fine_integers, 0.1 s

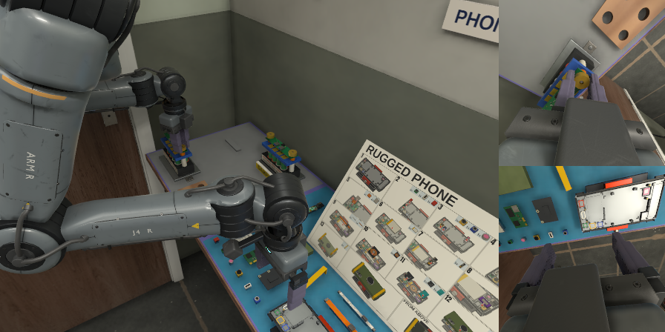R 240 -330 926, 0 0 -100, 0 -100 0, 94. L 263 227 914, 0 -1 -100, -88 -48 0, 24. Base. Camera 0 -640 1497, 40 69 -60, 86 -51 -2
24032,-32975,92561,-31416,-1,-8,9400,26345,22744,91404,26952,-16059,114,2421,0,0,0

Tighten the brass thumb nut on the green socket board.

23997,-33008,92543,-31416,-1,-2,9400,26262,22710,91420,22501,-21842,95,1425,4,-2,-3
